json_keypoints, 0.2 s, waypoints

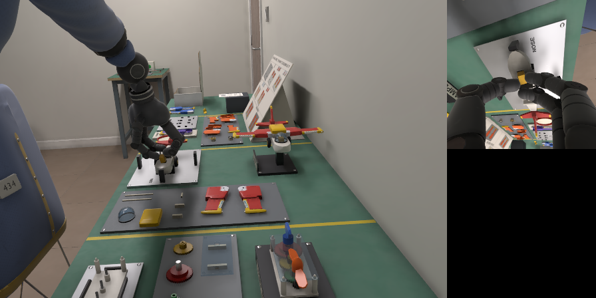R 496 130 60, 12 28 -95, -96 26 -5, 1, tips 0 -14 159, 15 15 161, -15 5 157. Base. Camera 728 -858 398, -6 95 -32, 100 4 -6
{"arm": {"points": [481.3, 97.0, 173.9, 506.2, 127.6, 60.0, 486.0, 133.1, 59.0], "thumb": [0.0, -13.8, 159.5], "index": [15.2, 14.9, 161.4], "middle": [-15.2, 4.5, 157.4]}, "base": [0.0, 0.0, 0.000]}

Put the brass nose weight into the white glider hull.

{"arm": {"points": [486.3, 100.7, 173.4, 505.4, 127.8, 57.6, 486.1, 133.0, 57.4], "thumb": [0.0, -6.7, 154.9], "index": [15.2, 3.2, 154.8], "middle": [-15.2, 4.7, 157.4]}, "base": [0.0, -0.1, 0.000]}
